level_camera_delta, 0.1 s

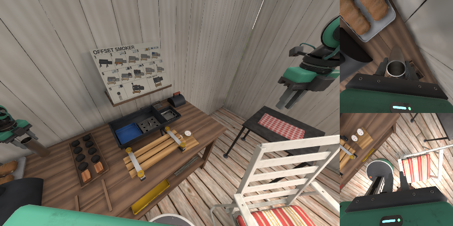R 388 231 306, 1 100 0, 100 -1 7, 18. L -754 519 354, 0 100 0, 14 0 99, 47. Base. Head 6 41. Camera 675, 0 66 75, 100 0 0

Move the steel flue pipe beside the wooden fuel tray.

R500500500 L501519499500500500490 B500500500 E500500
